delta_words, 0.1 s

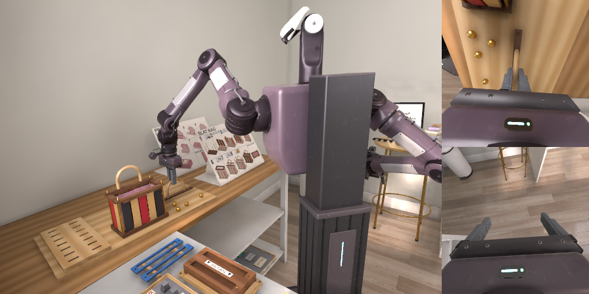R 710 548 1198, 48 73 49, 71 0 -70, 110. L -242 453 1072, 0 100 0, -72 0 69, 11. Base. Camera 542, -2 27 96, 100 6 0

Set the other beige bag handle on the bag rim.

R right 0 tipaway 0 L up 32 near 1 tipaway 0 close 11
